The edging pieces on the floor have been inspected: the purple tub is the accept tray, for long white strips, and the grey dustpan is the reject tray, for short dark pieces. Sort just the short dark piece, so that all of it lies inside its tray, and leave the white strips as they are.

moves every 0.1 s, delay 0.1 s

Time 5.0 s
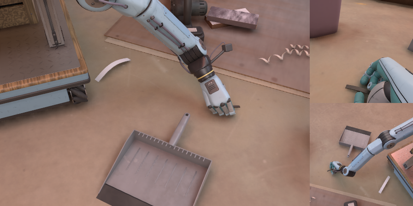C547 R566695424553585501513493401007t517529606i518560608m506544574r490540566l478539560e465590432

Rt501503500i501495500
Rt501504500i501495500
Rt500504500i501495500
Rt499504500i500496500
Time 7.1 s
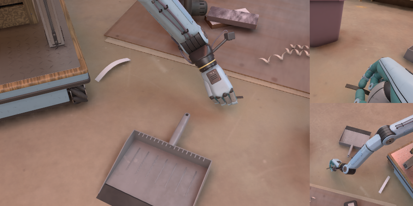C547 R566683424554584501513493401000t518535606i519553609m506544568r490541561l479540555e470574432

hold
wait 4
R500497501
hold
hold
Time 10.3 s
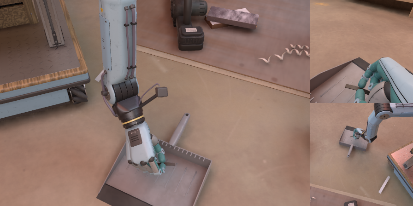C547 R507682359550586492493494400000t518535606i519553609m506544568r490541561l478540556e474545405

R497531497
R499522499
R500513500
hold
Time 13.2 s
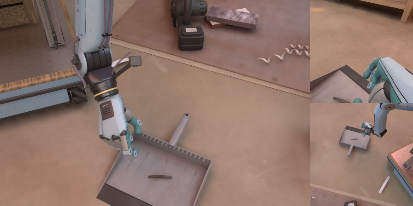C547 R492658363550586491492494400027t517517606i516576608m506544574r490540566l479539560e470523406

hold
hold
hold
hold
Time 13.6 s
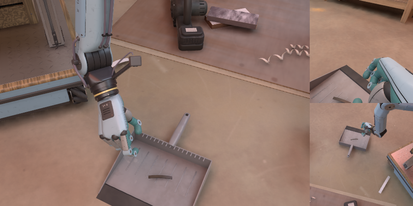C547 R492658363550586491492494400027t517517606i516576608m506544574r490540566l479539560e470523406

done
